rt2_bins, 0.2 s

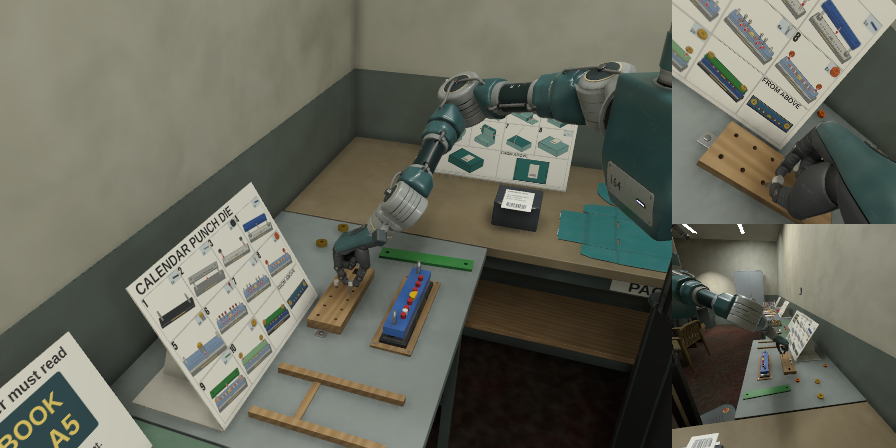R 515 -255 877, 1 1 -100, 88 -47 0, 0, tips 15 35 124, 16 57 125, 7 43 71, -10 40 63, -21 39 57. Base. Camera 676 831 1632, -10 -87 -49, -99 12 0

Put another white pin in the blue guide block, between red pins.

0 105 142 140 128 128 128 255 128 128 128 128 127 128 128 128 126 128 128 127 128 128 127 128 128 128
